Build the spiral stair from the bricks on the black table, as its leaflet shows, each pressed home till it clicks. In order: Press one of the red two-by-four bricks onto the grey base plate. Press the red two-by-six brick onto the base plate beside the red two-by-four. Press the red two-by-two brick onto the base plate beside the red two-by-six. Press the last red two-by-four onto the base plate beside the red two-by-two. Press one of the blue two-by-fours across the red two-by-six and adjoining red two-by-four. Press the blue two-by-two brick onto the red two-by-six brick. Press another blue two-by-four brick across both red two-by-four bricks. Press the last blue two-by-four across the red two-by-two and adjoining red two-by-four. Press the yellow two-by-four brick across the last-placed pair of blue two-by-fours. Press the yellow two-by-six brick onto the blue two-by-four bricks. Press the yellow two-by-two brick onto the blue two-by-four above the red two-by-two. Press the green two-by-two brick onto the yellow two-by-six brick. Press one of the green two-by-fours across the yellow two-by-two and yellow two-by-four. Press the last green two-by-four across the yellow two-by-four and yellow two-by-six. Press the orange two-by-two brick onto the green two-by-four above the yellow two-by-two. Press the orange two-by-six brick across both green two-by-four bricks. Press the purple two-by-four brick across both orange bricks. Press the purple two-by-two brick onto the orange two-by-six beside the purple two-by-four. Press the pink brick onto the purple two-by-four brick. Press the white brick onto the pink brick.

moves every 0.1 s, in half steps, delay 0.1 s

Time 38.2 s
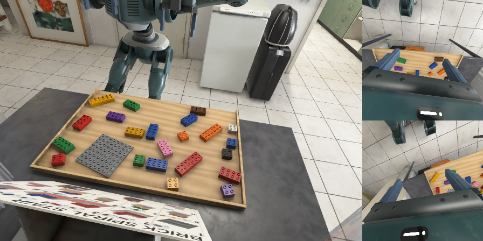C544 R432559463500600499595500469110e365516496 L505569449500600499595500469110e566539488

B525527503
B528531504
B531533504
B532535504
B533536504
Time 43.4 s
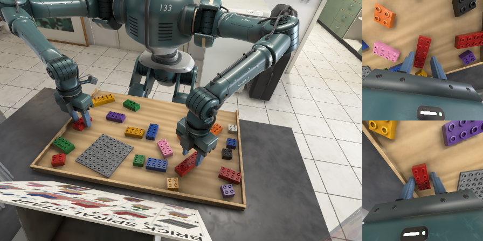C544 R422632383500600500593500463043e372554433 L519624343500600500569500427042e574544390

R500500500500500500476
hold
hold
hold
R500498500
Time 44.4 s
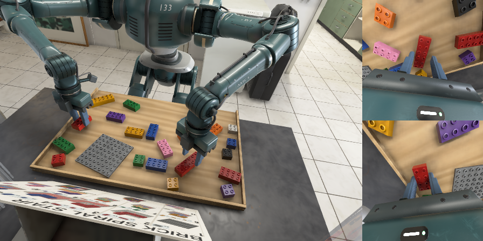C544 R424628379500600500593500463031e373553432 L519624343500600500569500427042e574544390

R543476428500506500500
R548476423500506500500
R548482423500506500500
R543490430
R538498439497504500500
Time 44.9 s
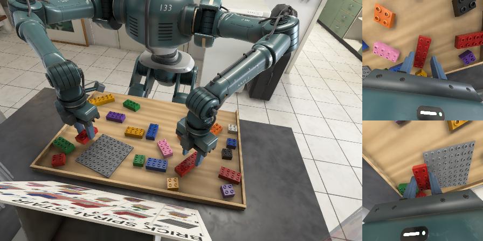C544 R436623359500600501591500458031e391554419 L519624343500600500569500427042e574544390

R527508453
R518516467497502500500
R508518483
R503514494
R500508500500500500500
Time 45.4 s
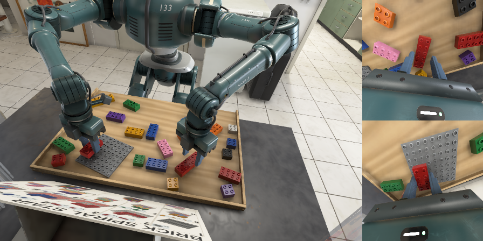C544 R442626350500600500590500457031e403557413 L519624343500600500569500427042e574544390

hold
hold
hold
R499508501 L496518499
R497516503 L493534499
R499518501501500501500 L494538500
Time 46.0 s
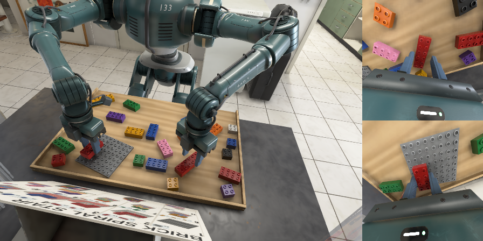C544 R442627350500600500590500457031e403558413 L519626343500600500569500427042e573545389

R501510501 L497528500500500500476
R501506501 L500516500e500514497
R500506500 Le501508499
R500512500
R499522501
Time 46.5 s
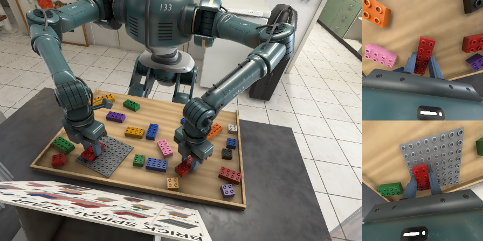C544 R442630351499600500590501457031e404560413 L518632343500600500569500427031e572549388

R499530501 L500502500
R499538501503500500500
R500534503
hold
hold
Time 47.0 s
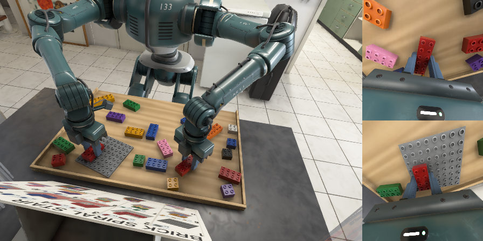C544 R442631351499600500590501457031e404560413 L518632344500600500569500427030e572549388

hold
hold
hold
L499504496
L497504494
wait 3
R499518501
R500504500500500500510
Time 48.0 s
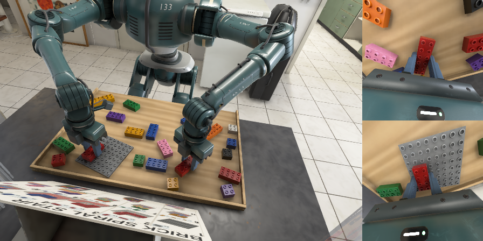C544 R442631351499600500590501457031e404561413 L518632343500600500569500427030e572549388

R500502500
hold
R500498500
R500494500 L501502499
R500476500 L501494499
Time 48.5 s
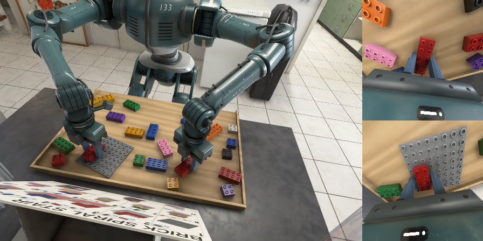C544 R442631351499600500590501457041e404560413 L518632343500600500569500427030e572549388

R497458503499502499500 L499482501500502500500
R479456524499512499500 L483462506500510500500
R458466548501526499500e435464529 L463452509500520500500
R444468565501534499500e421456543 L431464516501536499500
R438464577501540501500e415458554 L405480522500550500500
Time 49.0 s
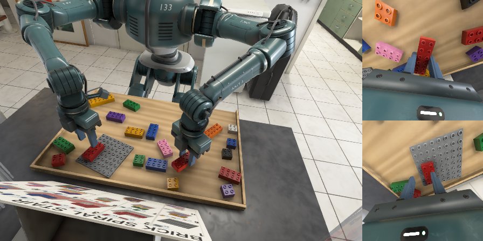C544 R437622356500600500585500448041e395554417 L514625344500600500563500422030e571546388

R435464580501542501500 L397488525500556500500
R435464577501540499500 L395488523500558500500
R440472572501538499500 L395490523500558500500e422500482
R447482565501534501500 L394492525500556500500e418500486
R459500550501526501500 L394490525499556501500e417502491
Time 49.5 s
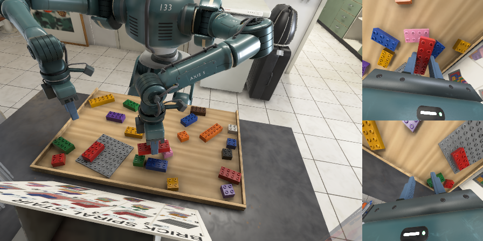C544 R421613376500600499561499421041e374545434 L487621350501600500516500401030e552545382

R472514534503518500500 L398490523499556501500e415504495
R486514517 L405494522501552501500e419508499
R494506506 L417500519501546501500
R499502501500502500500 L438510515500534500500
R500500500 L459518510499522501500
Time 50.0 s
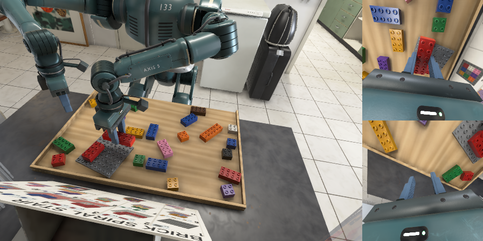C544 R414614384500600500549500413041e367545441 L460619357500600501466501406030e530547381

R501500499500500500500 L479518504499512501500
L494516500
R500500500
hold
L500500500
